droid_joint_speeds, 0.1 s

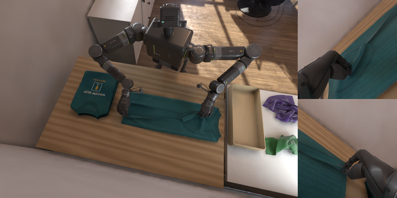R joints 93 36 -101 112 -162 60 -94, 575 -52 33, 39 11 -92, 88 24 40, 0, tips 16 37 125, 21 52 126, 8 50 126, -12 47 122, -28 49 109. L joints 87 118 -96 142 42 -35 52, 338 413 43, 23 1 -97, -97 -6 -23, 0, tips 15 -39 125, 22 -51 126, 4 -47 126, -13 -47 122, -28 -49 110. Torso joints 191. Base. Camera 795 259 1070, -35 -19 -92, -46 89 -1

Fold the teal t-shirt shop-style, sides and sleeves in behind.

[0.01, 0.01, 0.00, 0.01, 0.01, 0.00, -0.01, 1.00, 0.000, 0.000, 0.000, 0.000, 0.000, 0.000, 0.000, 0.000, 0.000, 0.000, 0.000, 0.000, 0.000, 0.000, 0.000, 0.00, 0.00, 0.00, 0.00, 0.00, 0.00, 0.00, 1.00, 0.000, 0.000, 0.000, 0.000, 0.000, 0.000, 0.000, 0.000, 0.000, 0.000, 0.000, 0.000, 0.000, 0.000, 0.000, 0.000, 0.000, 0.000, 0.00]
